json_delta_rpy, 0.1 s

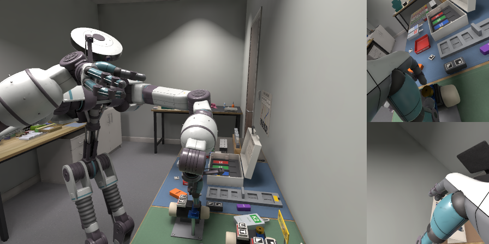R 669 -310 594, 87 46 -18, 44 -89 -13, 119, tips 21 -14 152, 30 130 154, 6 130 155. L 671 -3 101, -1 0 -100, 63 -78 0, 21, tips 26 -28 133, 25 -86 135, 9 -54 86. Base. Camera 1140 -712 626, -58 78 -22, 80 60 0

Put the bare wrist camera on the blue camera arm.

{"left": {"position": {"x": 0.0, "y": 0.2, "z": 3.0}, "grip": 0.16, "middle": {"middle_x": 0.0, "middle_y": 0.8, "middle_z": 1.3}}}
